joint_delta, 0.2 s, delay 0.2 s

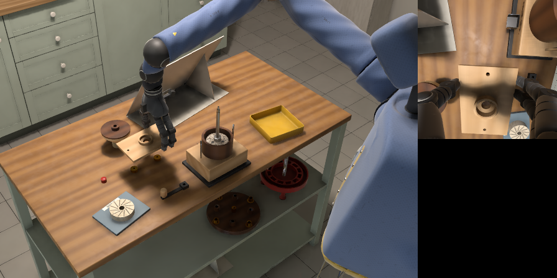R joints 116 14 -124 89 -64 25 6, 840 -30 978, -1 -1 -100, -92 39 0, 110, tips 0 -67 177, 15 65 179, -15 66 178. Torso joints 660. Camera 24 1093 2122, 36 -67 -64, -87 -49 1

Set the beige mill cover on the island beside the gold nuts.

R443495494488525442503485t500525499i500480500m500478500
